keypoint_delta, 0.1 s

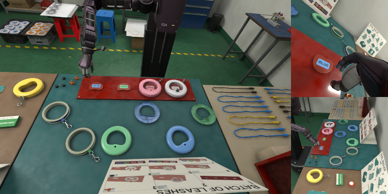R -272 574 621, 1 100 -1, -21 -1 -98, 34, tips 13 16 104, 20 62 105, 5 62 105, -8 34 56, -18 33 50. Base. Camera 648, 8 77 63, 100 -10 0

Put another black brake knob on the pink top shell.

R447499504505501502489501497t500500500i500500500m500500500r500501499l500500500
